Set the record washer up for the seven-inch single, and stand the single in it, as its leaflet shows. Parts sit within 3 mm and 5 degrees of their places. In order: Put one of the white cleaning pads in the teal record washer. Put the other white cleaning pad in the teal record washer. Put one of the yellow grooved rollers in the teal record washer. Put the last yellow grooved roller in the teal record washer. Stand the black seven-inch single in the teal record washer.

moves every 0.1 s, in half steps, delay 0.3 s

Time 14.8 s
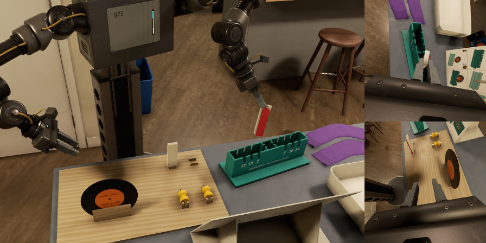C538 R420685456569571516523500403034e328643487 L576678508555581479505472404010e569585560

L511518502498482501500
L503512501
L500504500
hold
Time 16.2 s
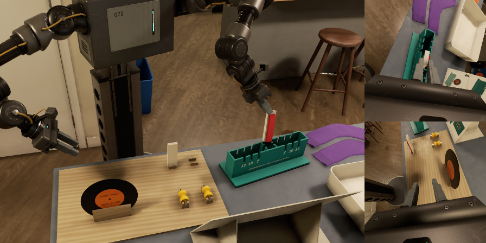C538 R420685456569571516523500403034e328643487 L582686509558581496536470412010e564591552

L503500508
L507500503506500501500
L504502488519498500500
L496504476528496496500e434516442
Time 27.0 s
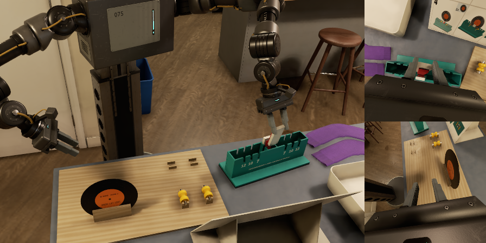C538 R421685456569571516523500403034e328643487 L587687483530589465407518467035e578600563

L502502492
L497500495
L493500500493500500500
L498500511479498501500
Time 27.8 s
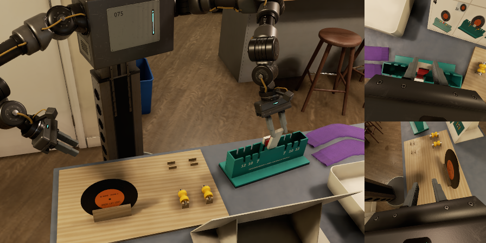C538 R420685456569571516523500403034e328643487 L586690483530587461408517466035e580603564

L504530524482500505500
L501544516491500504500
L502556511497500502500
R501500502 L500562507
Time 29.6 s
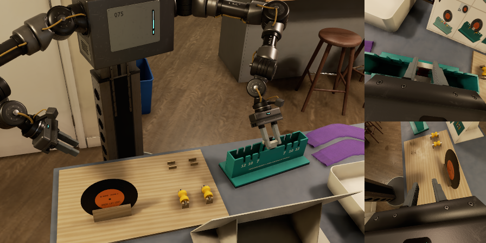C538 R421685456569571516523500403034e328643487 L588710492528571435408501461035e594625584

L496492505502500499500
L489476519
L473466520503500501500
R498498501 L453464509504502502500
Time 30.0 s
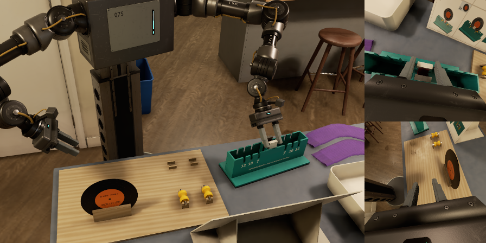C538 R421685457569571516523500403034e328643487 L588711492527572436408500461047e594625584

L431470485507504503500
L410480460509508503500e462470422
L398488442511508502500
L395492437511508502500
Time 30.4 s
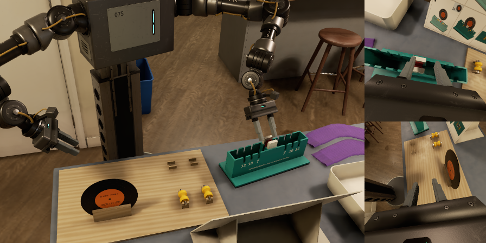C538 R421684457569571516523500403034e328643487 L582705495527573437408501462047e594620585

L394502440512508504500
L401516443512508504500
L406534447511508502500
L405546445509508503500e420526421
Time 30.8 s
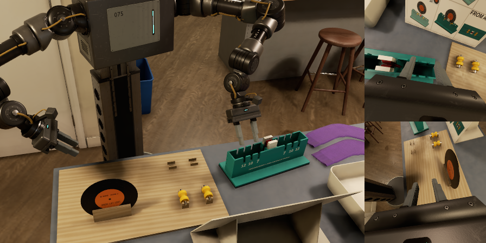C538 R420685456569571516523500403034e328643487 L562702484522578441406501467047e584616567

L405554445509508503500
L408556445509508503500
L422554450508506505500
L443552456507504503500
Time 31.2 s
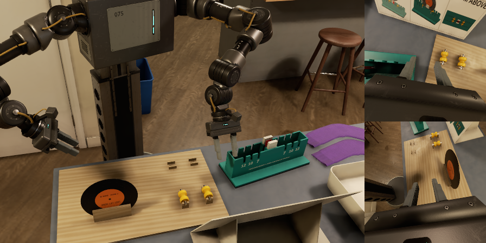C538 R421684456569571516523500403034e328642487 L542708472516583446404501473047e569620549

L468544466
L487534480500502500500
L501520490
hold
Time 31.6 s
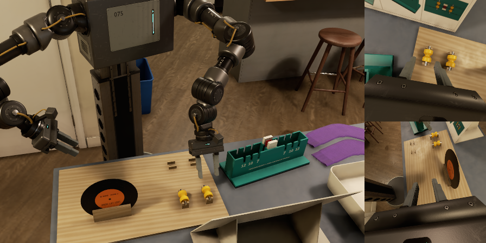C538 R420685456569571516523500403034e328642487 L526719461512587451403500477047e552629537

hold
L500498500
hold
L499502498
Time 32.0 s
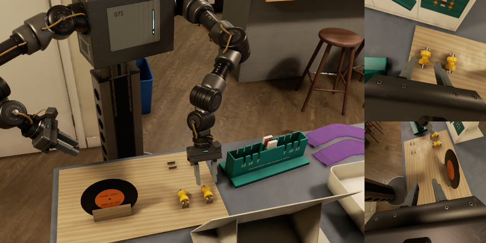C538 R421684456569571516523500403034e328642487 L524724458511587451403500478047e548633536

L502512492
L503526486
L504534481
L503536479
L504530483
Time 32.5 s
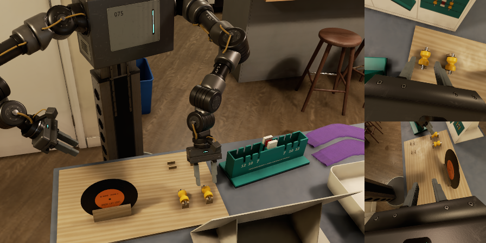C538 R420684456569571516523500403034e328642487 L524725457511587451403500478047e547634535

L502520489
L501510494
hold
hold
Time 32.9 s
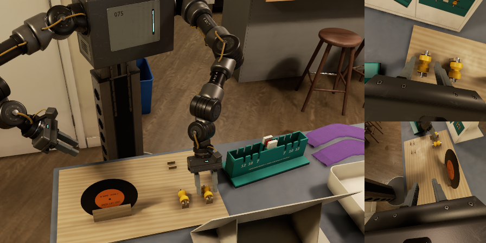C538 R420685456569571516523500403034e328642487 L525732454511587452403500478047e543640534

hold
L500498500500500500460
L500498500500500500460
L500500500500500500460
L501500502500500500460
L498500501
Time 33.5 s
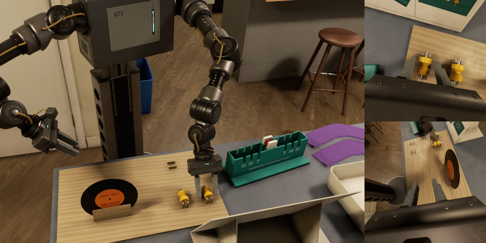C538 R421685456569571516523500403034e328642487 L525734453511587451403500478047e542641534

hold
L501488502
L505468504
L516440511500498500500
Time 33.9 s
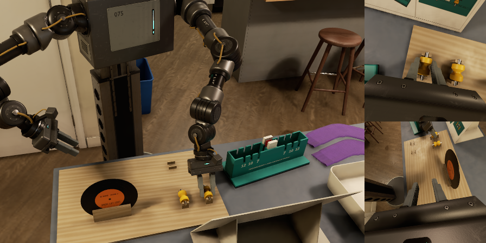C538 R421685456569571516523500403034e328642487 L525733453511587451403500478029e542641534

L530420524
L547408536500496500500e563424524
L560404545500494500500
L571410554501492502500
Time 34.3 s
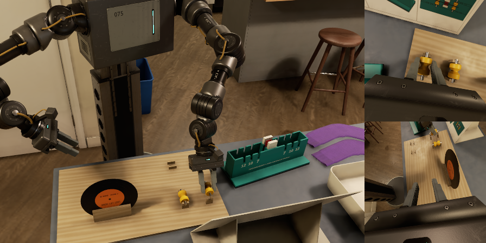C538 R420685456569571516523500403034e328642487 L526727454512587451403500477029e545636535

L578424562501492502500
L588440567500492500500
L595458574502490499500
L599478576502490499500e572476575
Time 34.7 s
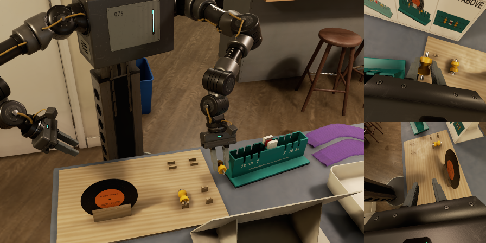C538 R420685456569571516523500403034e328642487 L537708462513586451404500473029e560621542

L599494576500490500500e569482581
L587510568501492502500
L568520554501492502500
L544526536
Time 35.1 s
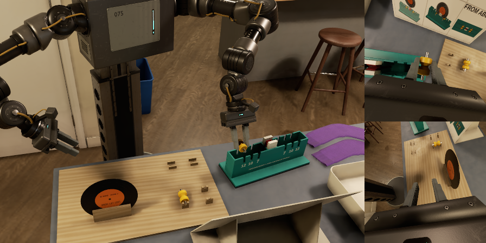C538 R421685456569571516523500403034e328643487 L557699477517586452406500467029e576613557

L523522516
L508512505
L501506502
hold
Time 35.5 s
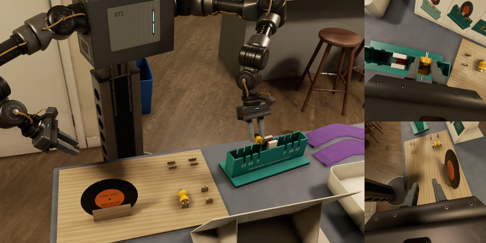C538 R421684457569571516523500403034e328643487 L570702489518587454407500462029e586614569

hold
hold
L500508500502498499500
L502520499
